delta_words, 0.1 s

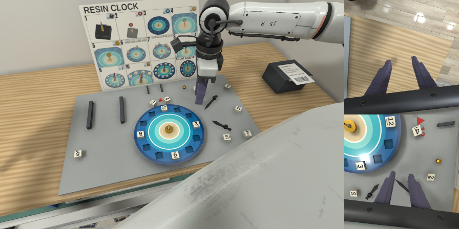R 93 414 402, -1 100 0, 4 0 100, 32. L -498 349 127, 0 100 1, -82 0 -57, 50. Base. Head -32 52. Camera 476, 0 79 62, 100 0 0

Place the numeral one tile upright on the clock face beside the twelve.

R right 48 down 5 away 35 ccw 20 tipright 1 L right 0 B500500500
